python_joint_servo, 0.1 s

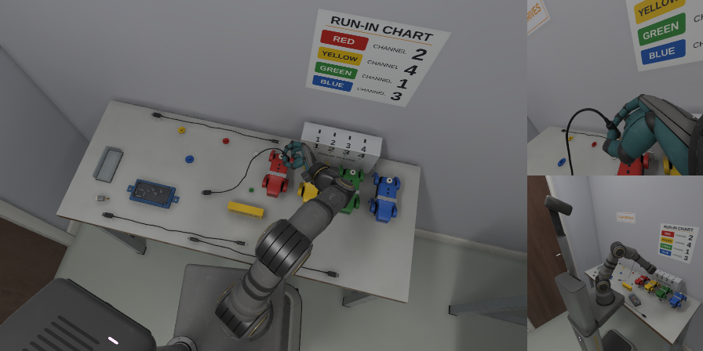R joints 38 22 2 115 -97 -64 118, 490 -62 264, 14 86 -49, 99 -14 3, 1, tips 14 28 90, 16 46 92, 6 38 52. Torso joints 591. Base. Camera 13 -56 1245, 38 4 -92, 10 -100 0
arm.servo_j([0.663, 0.379, 0.042, 1.999, -1.685, -1.125, 2.055])
arm.gripper.move(0.001)
arm.move_thumb(0.014, 0.028, 0.090)
arm.move_index(0.016, 0.046, 0.092)
arm.move_middle(0.006, 0.038, 0.052)
torso.move(0.591)
base.move(0.000, 0.000, 0.000)

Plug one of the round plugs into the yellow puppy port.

arm.servo_j([0.690, 0.633, 0.038, 1.790, -1.658, -1.192, 2.029])
arm.gripper.move(0.000)
arm.move_thumb(0.016, 0.044, 0.082)
arm.move_index(0.018, 0.032, 0.082)
arm.move_middle(0.005, 0.038, 0.052)
